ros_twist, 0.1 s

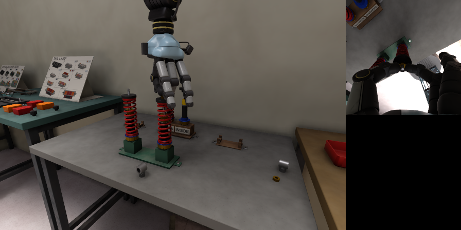R 638 -17 235, -1 0 -100, -65 -76 0, 9, tips 0 -19 158, 30 98 175, 0 14 160, -30 108 170. Camera 141 -244 343, 89 35 -30, 37 -93 0

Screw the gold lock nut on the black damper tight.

twist: {linear: {x: -0.006, y: 0.008, z: 0.000}, angular: {x: -0.02, y: 0.00, z: -1.78}}
gripper: {position: 0.000}
thumb: {thumb_x: 0.000, thumb_y: 0.000, thumb_z: 0.000}
index: {index_x: 0.000, index_y: 0.000, index_z: 0.000}
middle: {middle_x: 0.000, middle_y: 0.000, middle_z: 0.000}
ring: {ring_x: 0.000, ring_y: 0.010, ring_z: -0.007}
